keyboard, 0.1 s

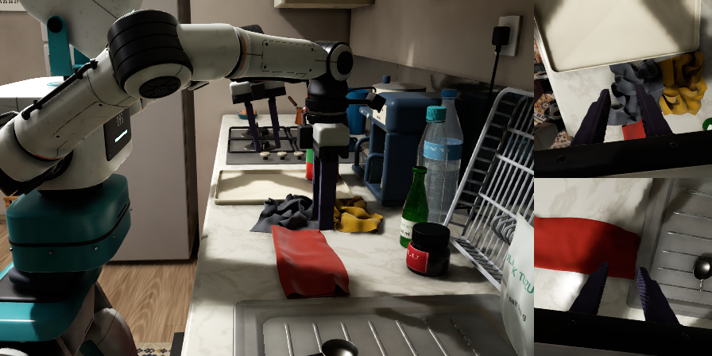R 97 305 783, 0 100 0, 9 0 -100, 45. L 3 275 1194, 17 98 1, 98 -17 6, 39. Base. Camera 446, 0 29 96, 100 0 0

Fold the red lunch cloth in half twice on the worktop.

-
